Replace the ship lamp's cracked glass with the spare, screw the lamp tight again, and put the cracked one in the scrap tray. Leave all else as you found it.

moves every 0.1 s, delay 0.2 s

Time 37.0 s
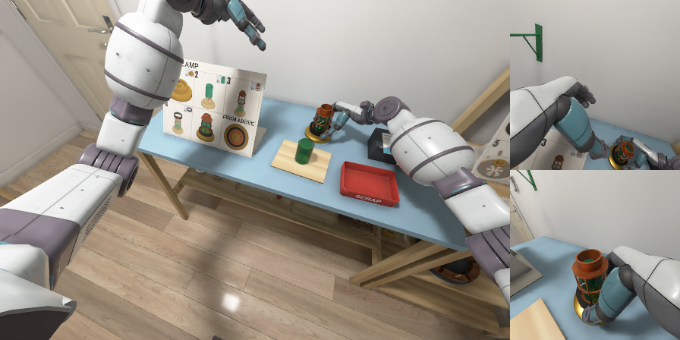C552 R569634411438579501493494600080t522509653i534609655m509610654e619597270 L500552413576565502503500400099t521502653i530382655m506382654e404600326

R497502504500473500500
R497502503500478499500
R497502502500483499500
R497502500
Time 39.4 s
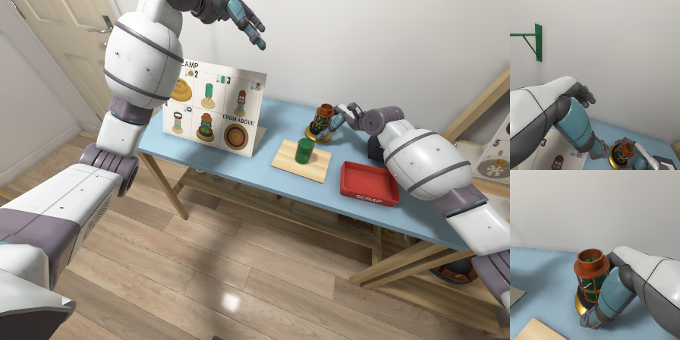C552 R568634410444579525535495594096t522499653i534616655m509616654e622603261 L500552413576564502503500400099t521502653i530382655m506382654e404600326

R497501498500536499500
R496501499500540499500e454533510
R496501499499545499500e444527521
R495501500499549499500e434520532
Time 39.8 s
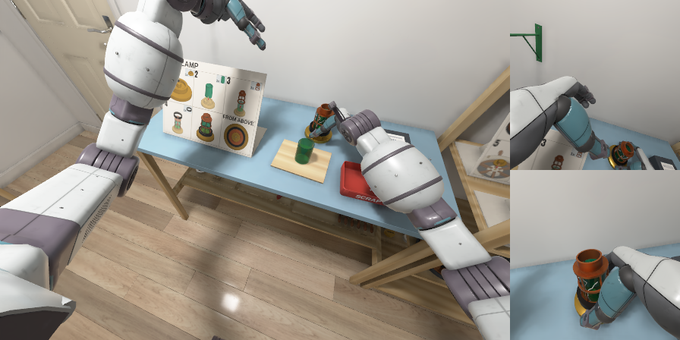C552 R568633410460578548573495569096t522499653i534616655m509616654e613615258 L500552413576564502503500400099t521502653i530382655m506382654e404600326

R494500500499551498500e427510541
R494502501499550498500e426499546
R493500502498547498500e428487548
R494501502498541499500e436480545
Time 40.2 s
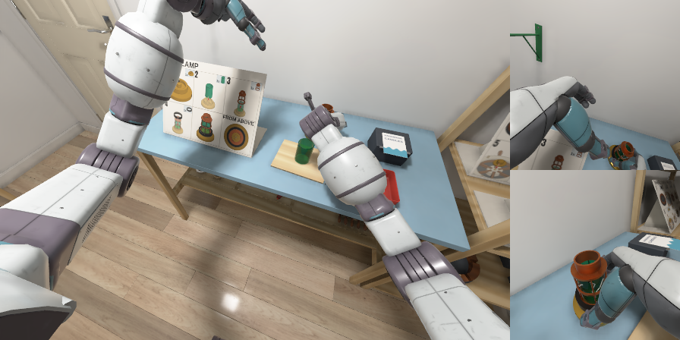C552 R568633410492578562598495518096t522499653i534616655m509616654e589624269 L500552413576565502503500400099t521502653i530382655m506382654e404600326

R495500501498532499500e450479536
R497501500498521499500e467483524
R499501500498510499500
hold
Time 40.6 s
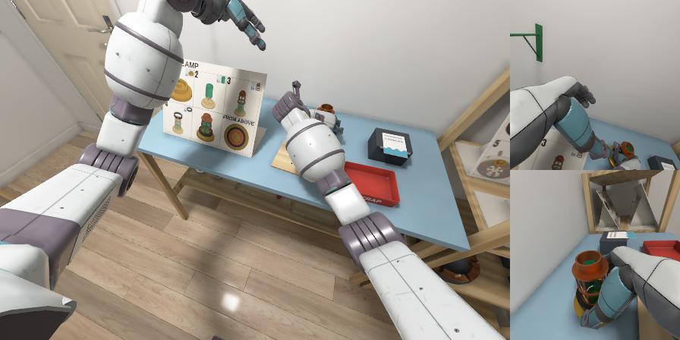C552 R567633410528578555592495460096t522499653i534616655m509616654e566618285 L500552413576564502503500400099t521502653i530382655m506382654e404600325

hold
R499500500
R499500500
hold
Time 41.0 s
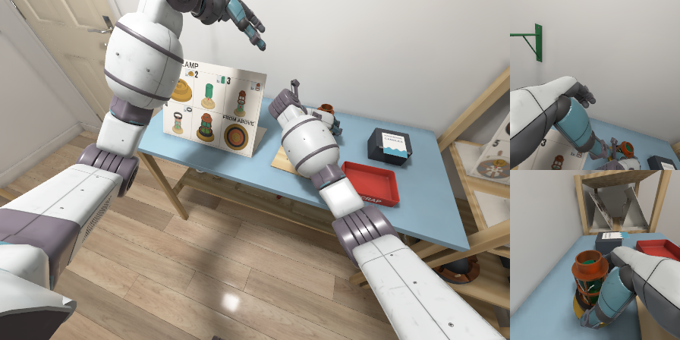C552 R567634410532579553589494456096t522499653i534616655m509616654e561616288 L500552413576564502503500400099t521502653i530382655m506382654e404600326

Rt500505500i500498500m500497500
Rt500508500i500494500m500493500
Rt499506500i500491500m500490500
R499500500t499502500i500496500m500495500
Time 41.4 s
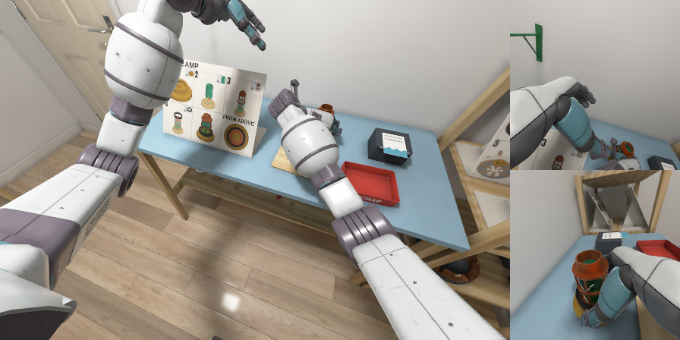C552 R567634410532579553589494456092t522502653i534615655m509615654e561616288 L500552413576564502503500400099t521502653i530382655m506382654e404600325

R499500499500499500500t499500500i500496500m500499500
R499500499500498500500t500507501i500498500m500497500
R500501499500493500500t501522500i499491500m499490499
R501502500500485500500t501536497i498484500m499483498
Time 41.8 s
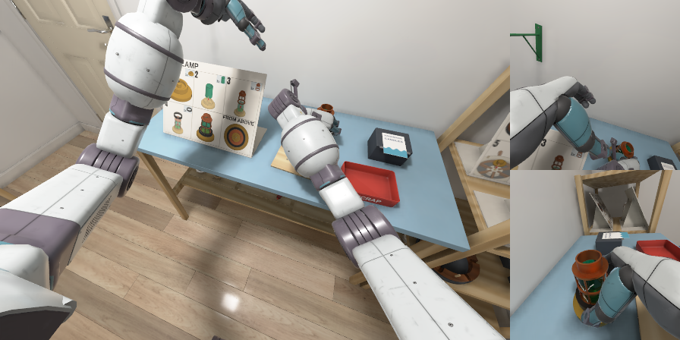C552 R567634410531579553590494456084t522504653i534609655m509609655e561616288 L500552413576564502503500400099t521502653i530382655m506382654e404600325

R503503499500474500500t502540495i498480499m499480497e540518473
R505503498500464501500t501538495
R506503499500458501500t501535496e564515457
R506503500500455501500t500533496i499482499m500481497e567506456
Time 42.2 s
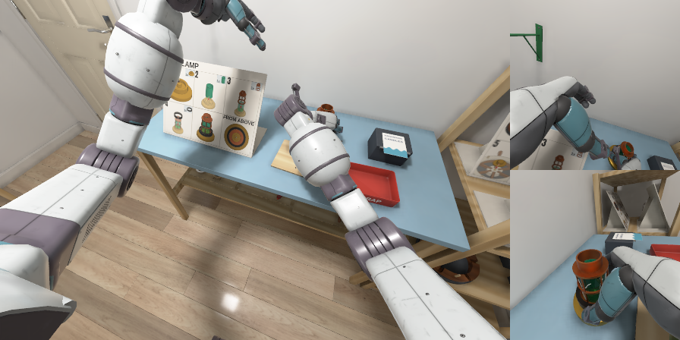C552 R567633410518579559598493480080t522508654i534609655m509609655e570620282 L500552413577564502503500400099t521502653i530382655m506382654e405600326

R505503500500453501500t500532496i499483499m500482497e568497459
R504503501500452501500t500530497i499484500m500483498e566487464
R503503502500454502500t500528498i498485500m500484498e560478473
R502503502500457502500t499526498m500484498
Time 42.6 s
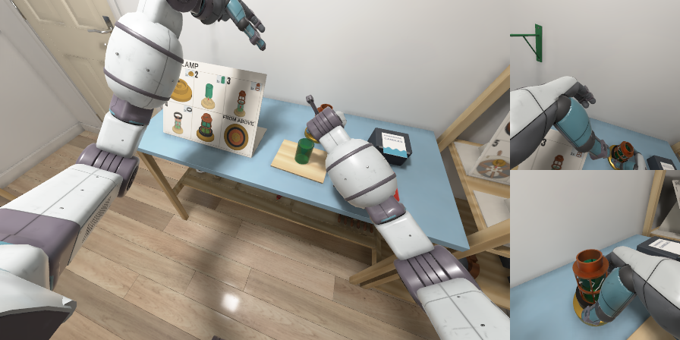C552 R567634411485579559594493533080t522508654i534608655m509609655e595623267 L500552413577564502503500400099t521502653i530382655m506382654e404600326

R501504503500460502500t500525498i498485500
R500504503500465502500m500484498
R499504502500469502500
R499504502500471501500
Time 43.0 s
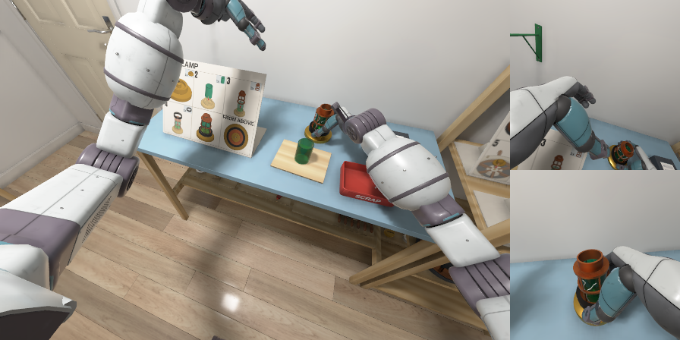C552 R568634411452579538555493583080t521509653i534609655m509610655e615612259 L500552413576564502503500400099t521502653i530382655m506382654e404600326

R499504503499471501500
R499503504499471501500
R498503504499472501500
R498503504500471501500
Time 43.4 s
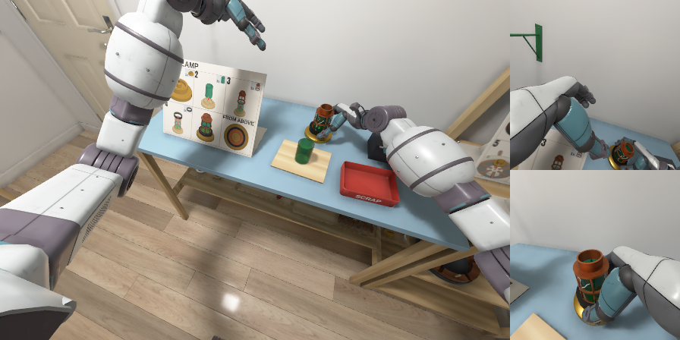C552 R569634411441579516518494598080t521509653i534609655m509610655e622601263 L500552413576564502503500400099t521502653i530382655m506382654e404600326

R497503504500470501500
R497503504500469500500
R496503504499471500500
R496503503499475500500
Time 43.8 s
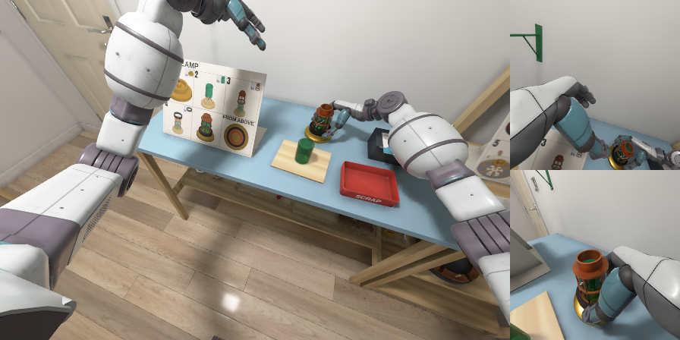C552 R569634411439579492478493597080t522508653i534609655m509610655e614596275 L500552413576565502503500400099t521502653i530382655m506382654e404600326

R496503503500479500500
R497502501500486499500
hold
hold
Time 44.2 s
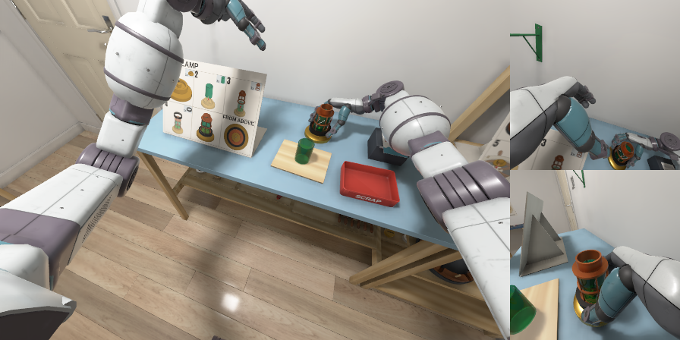C552 R568634412444578473448493585080t522507653i534608655m509608655e598584295 L500552413576565502503500400099t521502653i530382655m506382654e404600326

hold
hold
R497502499t500516500i499492500m500491499
R497501499t500503500i500499500m500498500
